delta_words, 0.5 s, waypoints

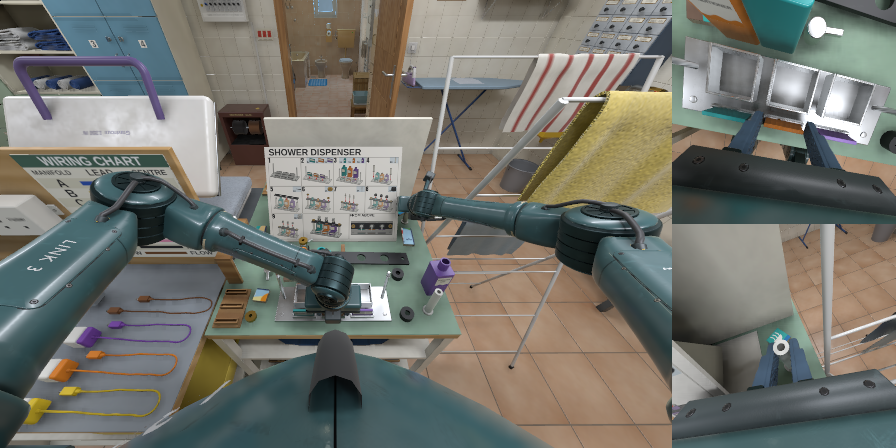R 252 488 604, 10 64 76, 99 0 -13, 16. L -7 526 249, -1 98 20, 100 1 0, 57. Base. Head 0 44. Camera 564, 0 69 72, 100 0 0

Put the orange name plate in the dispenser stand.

R left 1 up 36 near 3 tipnear 1 cw 2 close 5 L left 13 up 44 near 7 tipnear 1 cw 5 tipleft 1 open 5 B500500500
